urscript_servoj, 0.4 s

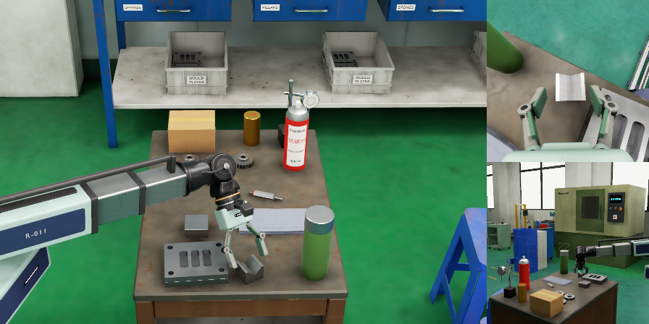R joints -50 84 97 93 -39 -86 -85, 572 400 43, 47 -42 -78, -67 -75 0, 74. Torso joints 578. Base. Camera 912 -866 1263, -22 78 -58, 96 28 1
servoj([-0.8745, 1.4655, 0.097, 0.093, -0.6833, -1.5097, -1.4792])
rq_move(58)
set_torso([0.578])
set_base([0.000, 0.000, 0.0000])

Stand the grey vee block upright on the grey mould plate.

servoj([-0.8576, 1.4404, 0.096, 0.092, -0.6846, -1.4815, -1.4729])
set_base([0.000, 0.000, 0.0001])
